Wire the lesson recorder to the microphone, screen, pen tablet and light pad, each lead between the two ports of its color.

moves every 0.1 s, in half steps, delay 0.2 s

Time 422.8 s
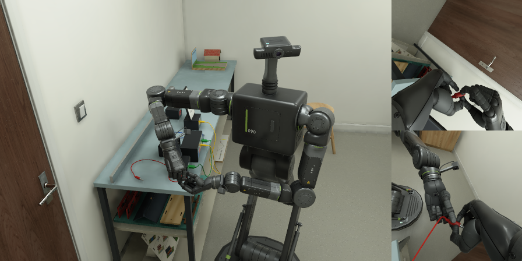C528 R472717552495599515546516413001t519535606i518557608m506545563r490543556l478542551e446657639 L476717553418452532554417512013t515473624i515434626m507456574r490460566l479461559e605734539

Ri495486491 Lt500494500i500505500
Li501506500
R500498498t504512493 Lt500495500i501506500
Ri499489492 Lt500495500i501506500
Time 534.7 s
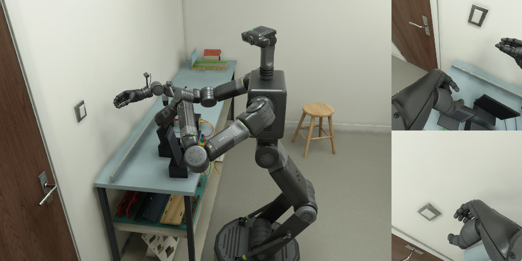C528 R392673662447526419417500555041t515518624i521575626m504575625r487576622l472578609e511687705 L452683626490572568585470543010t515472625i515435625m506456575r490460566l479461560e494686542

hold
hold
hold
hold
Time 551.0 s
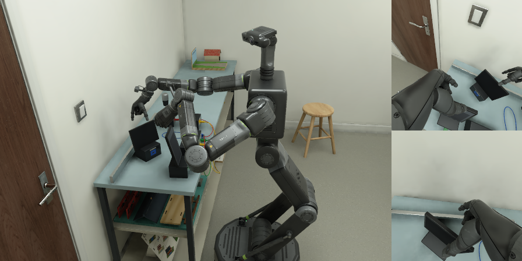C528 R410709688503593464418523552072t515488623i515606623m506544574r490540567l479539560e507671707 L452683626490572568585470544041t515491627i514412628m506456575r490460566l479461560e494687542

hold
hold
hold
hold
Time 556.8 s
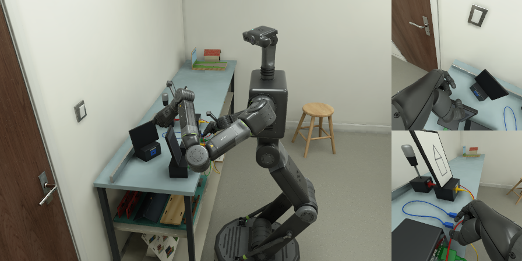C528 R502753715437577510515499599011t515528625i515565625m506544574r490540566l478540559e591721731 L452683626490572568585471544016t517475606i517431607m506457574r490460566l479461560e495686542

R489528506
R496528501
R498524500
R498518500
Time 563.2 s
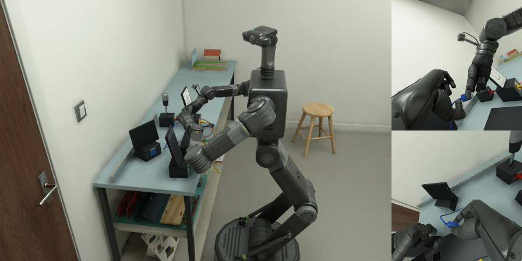C528 R473718692469550419424538553000t515537625i516557626m506545563r490543556l478542551e577696754 L474712683470559575526581447018t517477606i517430607m506457574r490460566l479461560e495696555

R500498498
hold
L500500498
L496512511502500502500
L488526530500498508500
L485530536
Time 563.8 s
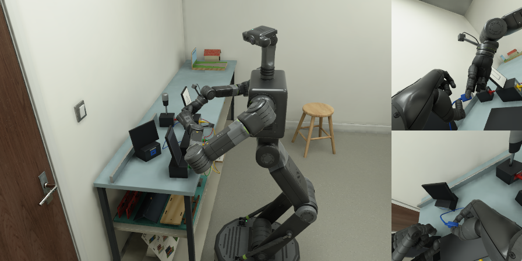C528 R473718693469550419424538553000t515537625i516557626m506545563r490543556l478542551e577696754 L474712683470559575526581447018t517477606i517430607m506457574r490460566l479461560e495696555

L488524530501498504500
L490516520
L493512515
L496506509
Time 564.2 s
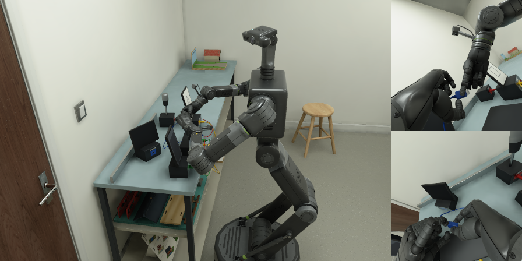C528 R473718693469550419424538553000t515537625i516557626m506545563r490543556l478542551e577696754 L471718689467558575524582448018t517477606i517430607m506457574r490460566l479461560e498703562

L497504506
L500502502
hold
hold
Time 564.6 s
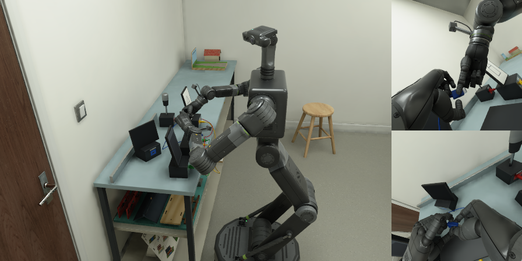C528 R473718693469550419425538553000t515538625i516557626m506545563r490543556l478542551e577696754 L470720692467557575524582448018t517477606i517430607m506457574r490460566l479461560e499705565

hold
Lt501495500i501504500
hold
Li501504500
Lt500498500i500504501
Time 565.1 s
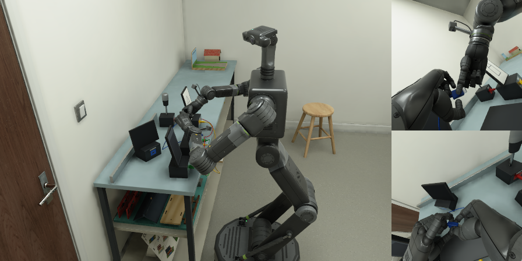C528 R473718693469550419425538553000t515538625i516557626m506545563r490543556l478542551e577696754 L470720692466557575524582448013t517473606i518433607m506457573r490460566l479461560e499705565

Li500504501
Lt499503500i500505500
Li501505500
Lt500503500i501505500
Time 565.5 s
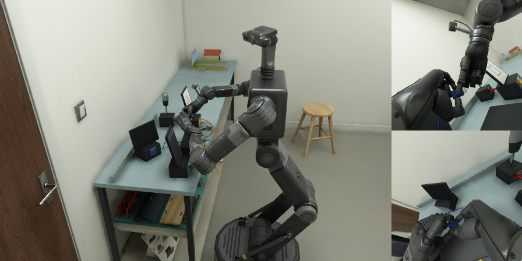C528 R473718693469550419425538553000t515538625i516557626m506545563r490543556l478542551e577696754 L470720692466557575524582448010t517472607i518437608m506457573r490460566l479461560e499705565

Lt501490497i501508496m500500499r500499499l500499499
Lt502480492i503516489m500500497r500500497l501500497
Lt503474487i505521484m500500497l501500497
Lm500500497r500500497l501499497
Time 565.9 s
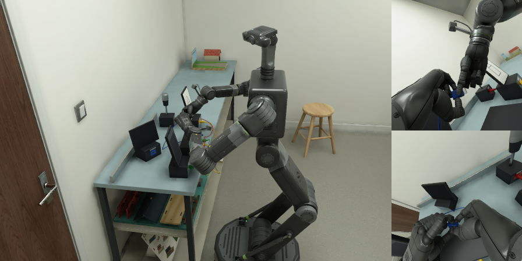C528 R473718692469550419425538553000t515538625i516557626m506545563r490543556l478542551e577696754 L470720692466557575524582448007t517471606i518441608m507457573r490460566l478461559e499705565

Lt503476487i505523485m500500497r500500497l501500497
Lm500500497r500500497l500500498
Li505523485m500500497r500500497l500500498
Lm500500497r500500497l500500498
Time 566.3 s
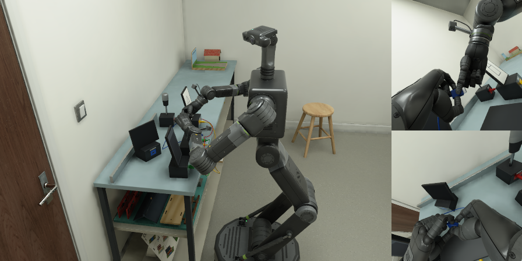C528 R473718693469550419425538553000t515538625i516557626m506545563r490543556l478542551e577696754 L470720692467557575524582448005t517468606i518440608m507456568r490460561l479461555e499705566

hold
Rt502525489i505473488 Li505523484m500500497r500499498l500499498
Rt501509497i502491497
Rt500499500i500501500
Rt500499500 Lm500499499r499499499l500499499
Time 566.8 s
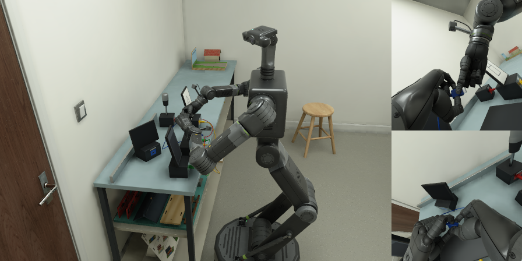C528 R473718693469550419425538553000t515538625i516557627m506545563r490543556l478542551e577696754 L470720692467557575524582448005t517468606i518440608m507456564r491460558l479460552e499705565

Rt500498500i499501500
Rt500498500i499501500
Rt500495500i499504499m500500502r500499501l500499501 Lr500499499
Rt501494499i500506498r500499502l501497503
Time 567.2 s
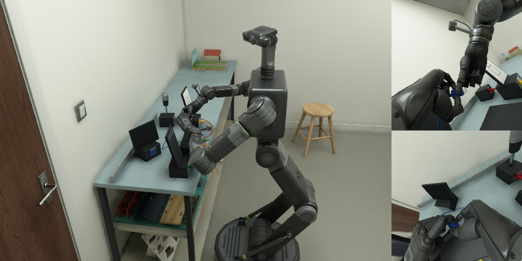C528 R473718693469550419424538553002t514535625i515560627m506545563r490543556l478542551e577696754 L470720692467557575524582448005t517468606i518440608m507455563r490459557l478459551e500705566

Rt501496499i500504498m500499507r500498506l500499504
Ri500501500m500499504r500499504l500499503
Rm500499507l500500506
Rm500500505r500498503l501499504
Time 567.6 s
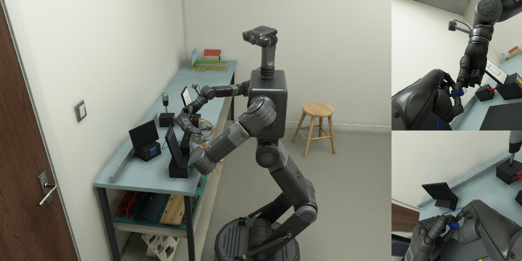C528 R473718693469550419424538553009t515530624i515565625m506544566r490542559l478540553e577696754 L470720692467557575524582448005t517468606i518440608m507455563r490458556l478459551e500705566

Rm500500505r500498503l501500504
Rr500499503
Rr500500502
hold
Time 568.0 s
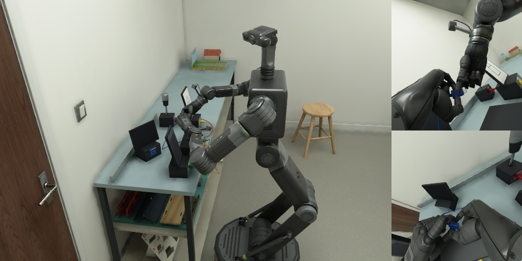C528 R473718693469550419424538553008t515530624i515564626m507543574r490539564l479539559e577696754 L470720692467557575524582448005t517468606i518440608m507455563r490458556l478459551e500705566

Rr500501501
Rr500501501
R503498496
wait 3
R505492507t500495500i500505499
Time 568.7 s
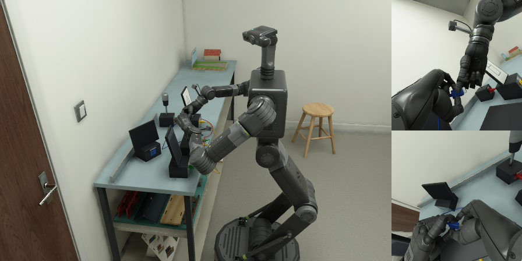C528 R473718692469550419424538553008t515530624i515564626m506543574r490540566l479539559e577696754 L470720692467557575524582448005t517468606i518440608m507455563r490458556l478459551e499705566

R509484518t500494500i500506499
R516474534
R521474547502502500500
R527504558508508500500
R531540563515516499500e550458518
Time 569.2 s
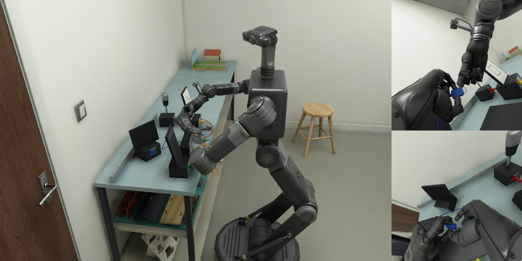C528 R475715696469550419424538553016t515525624i515569625m506544574r490540566l479539559e579692756 L470720692467557575524582448005t517468606i518440608m507455563r490458556l478459551e500705566

R533560561518522500500e549470510
R534562557520526502500 Le492492500
R538562548522526502500
R542562545522526500500
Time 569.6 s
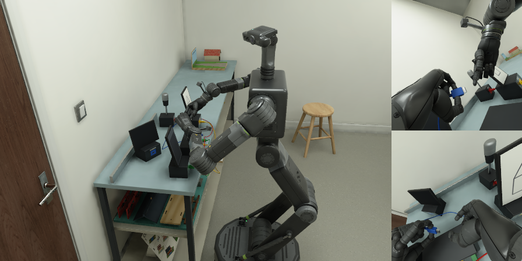C528 R481723711459558429432532566017t515524624i515570625m506544574r490540566l479539559e591683760 L470720692467557575524582448005t517468606i518440608m507455563r490458556l478459551e499705566

R547560542522526500500
R553560541522526500500
R557556540522526502500
R559554540522528502500
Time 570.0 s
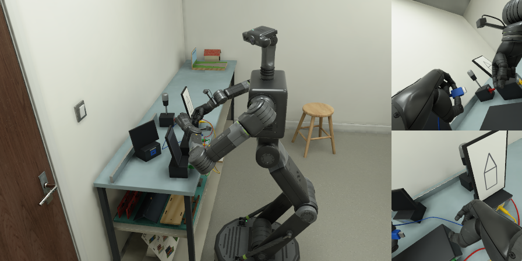C528 R488735720449566445443522579017t515524624i515570625m506544574r490540566l479539559e598685758 L470720692467557575524582448005t517468606i518440608m507455563r490458556l478459551e499705565

R562552537520528500500
R563548535520526500500e560536453
R552538528518522501500e549528459
R533526519514516501500e535524466
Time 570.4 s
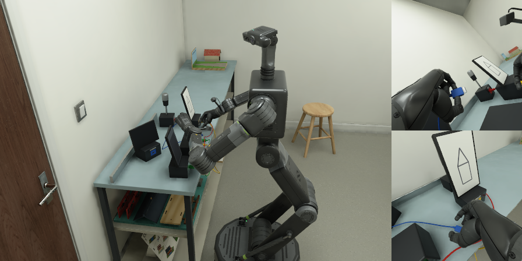C528 R500746730440572466459509591017t515524624i515570625m506544574r490540566l479539559e611693751 L470720692467557575524582448005t517468606i518440608m507455563r490458556l478459551e499705565

R515512509
hold
hold
hold
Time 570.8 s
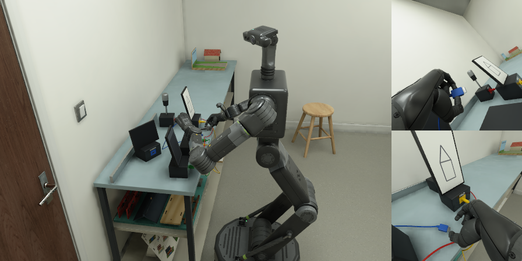C528 R508752735436574480470500595017t515524624i515570625m506544574r490540566l479539559e618698744 L470720692467557575524582448005t517468606i518440608m507455563r490458556l478459551e499705566

R500498498
R498500498
R489510496
R477520491500498498500 Lt503477485i505523485r500499499
R469524492503496496500
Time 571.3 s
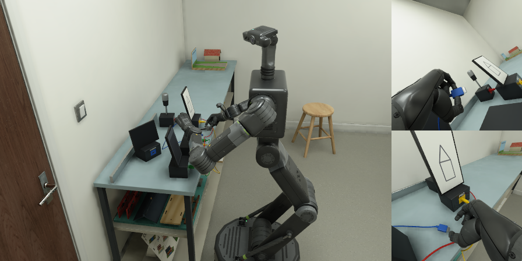C528 R508753735436574480470500595017t515524624i515570625m506544574r490540566l479539559e618698744 L470720692467557575524582448005t517468606i518440608m507455563r490458556l478459551e499705566

R471526492503496494500
R475526493
R479524492
R483520493
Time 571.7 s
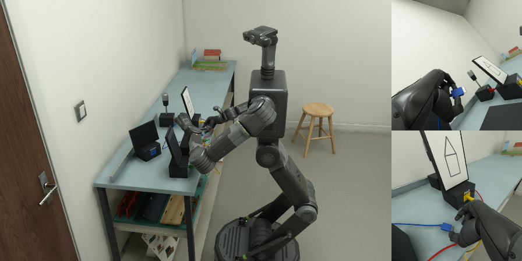C528 R503758734438576479468500595017t515524624i515570625m506544574r490540566l479539559e613703742 L470720692467557575524582448005t517468606i518439608m507455563r490457556l478459551e499704566

R487516493e487514495
R489510494
R493508497
hold
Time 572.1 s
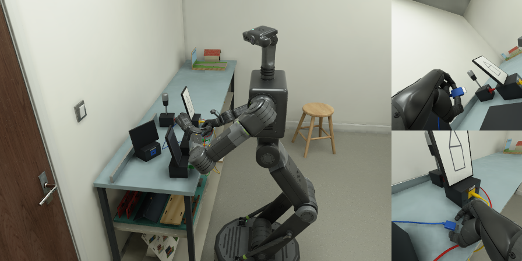C528 R499762733439576479468500595017t515524624i515570625m506544574r490540566l479539559e610708740 L470720692467557575524582448005t517468606i518439608m507455563r490457556l478459551e499704566

Rt499501500
Rt499506499i500496499m500500499r500500499l500500499
Rt499512498i501490498m500500497r500500497l500500497
Rt499515496i501487497
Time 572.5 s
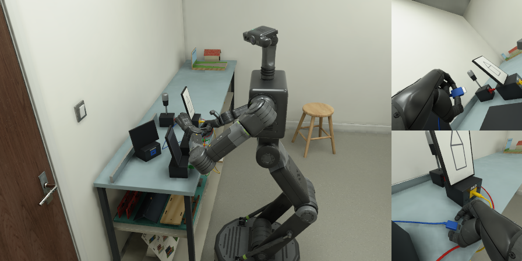C528 R498763732439576479468500595016t517525624i516569625m506544574r490540566l479539559e609708740 L470720692467557575524582448005t517468606i518439608m507455563r490457556l478459551e499705566

R500500498t500520494i502482495m500500497r500500497
R500498498t501524490i504477491m500500497r500500497l501501498
R500496498i504477491m500500497l501501498
Rt501521492i502478491m500500497r500500497l501501498
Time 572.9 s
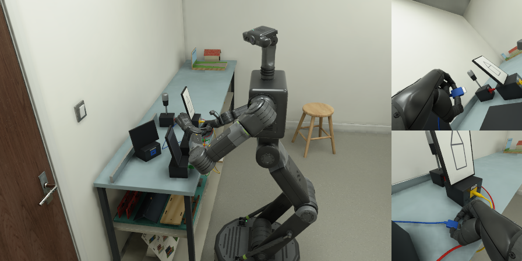C528 R498763732439576479468500595005t517533623i516563624m507544570r490540562l479539557e609709740 L470720692467557575524582448005t517468606i518439608m507455563r490457556l478459551e499705566

Rt501512496i496486495m500500497l500500498
Rt503507498i497490497m500500497r500501497l500500498
R500498498i499491497m500500497l500500498
Rm500500497l500501498
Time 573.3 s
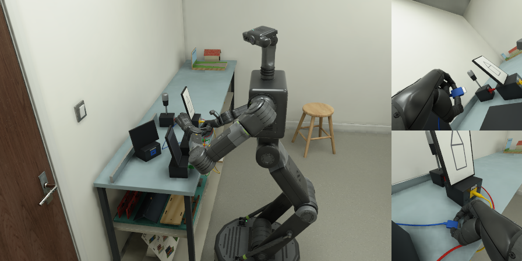C528 R498763732439576479468500595005t516533623i516563624m507544566r491540559l479540553e609708740 L470720692467557575524582448005t517468606i518439608m507455563r490457556l478459551e499705566

Rt501510497i501490497m500501498r499501498
hold
R500494498
R500488498r500502499
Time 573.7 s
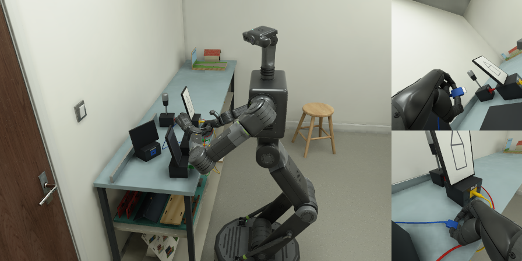C528 R498763732439576479468500595006t518532623i515563624m507544563r490541557l478541552e609708740 L470720692467557575524582448005t517468606i518439608m507455563r490457556l478459551e499705566

R508480502
R517474505
R523464507
R520452504
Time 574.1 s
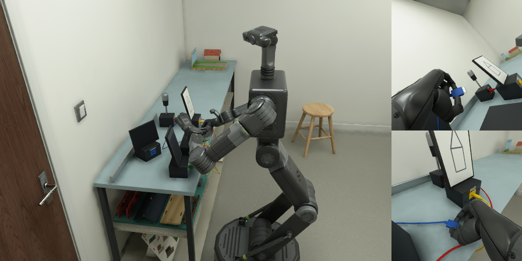C528 R500759733439576479468500595006t518533623i515563624m507545563r490543556l478541551e610706741 L470720692467557575524582448005t517468606i518439608m507455563r490457556l478459551e499705566

R492440488498496500500e488466530 L491488492503492494500
R457436469494492497500 L479474484507480487500
R432430460491486494500t500510498 L468464477508472481500
R428428462489482494500i502489497 L466466475508470479500
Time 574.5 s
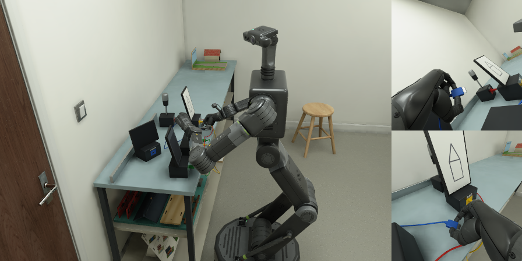C528 R500750732439576478466501594006t518533623i515563624m507545563r490543556l478541551e612701745 L469718691465557574528582450005t517468606i518439608m507455563r490457556l478459551e498704565

R435424467487480493500t500514496i503486496 L468464475508470481500
R443420471485476493500t500517494i503483494 L468464477508470481500
R455416471485474493500t501521492i503480492e442458536 L468462477508470481500e490488508
R463412470485474493500t502523491i503477491e449454533 L468462477508470481500e490488510
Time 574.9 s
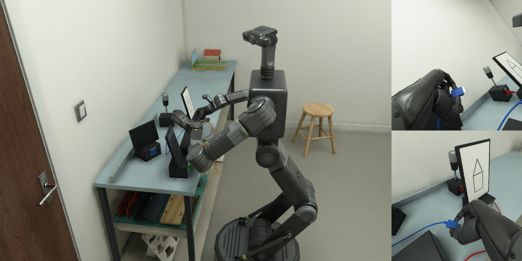C528 R485734723448576462453512587006t517533624i516562624m507545563r490543556l478541551e594697753 L461711686457558569550579465005t517468606i518439608m507455563r490457556l478459551e496701565

R472410468485476493500t502526489i504475489 L470464478508472481500e491490513
R474406466485478495500i505474489 L470464478508472481500e495494515
R477406463485480495500 L468462475508470481500e494494519
R477404463487480495500 L468460475508470481500e493494523
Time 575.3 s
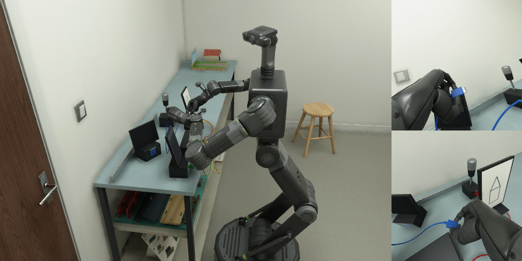C528 R479716717459574446440522577005t516534623i518562624m507545563r490543556l478541551e584690758 L454704681452561563567572481005t517468606i518439608m507455563r490457556l478459551e495699567

R477402463488482498500 L468462475508470481500e493492525
R476402465488484498500 L468464477508470481500e495492527
R477402463488484498500 L468464477508470481500e494490531
R479404461490486498500t503523491i504477491m500501499l500501499 L468462477508470481500e494488533
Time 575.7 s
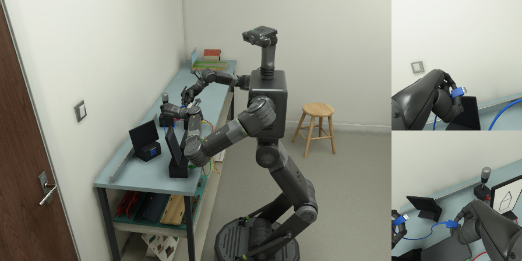C528 R475696709469570435431530566005t516533623i515562624m507545563r490543556l478541551e571688757 L447697676448564556578563501005t517468606i518439608m507455563r490457556l478459551e493697571

R484418466492488498500t503525489i505475489 L473468481507474485500e492488529
R489436473494492499500 L481474484506480489500
R495464483496494499500t502524490i504476490 L492486490
Rt502519493i504480492 L497490493500496498500
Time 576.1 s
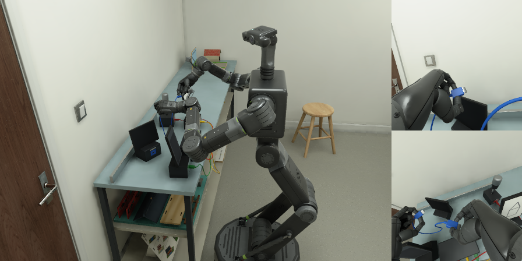C528 R471680703476566429427535558005t517534623i515562624m507545562r490543555l478542551e557685755 L441691672446568550583553518005t517468606i518439608m507455563r490457556l478459551e492695577

Rt501511497i501487496
Rt502509498i496489496
L502498498
Rt502511497i501490497
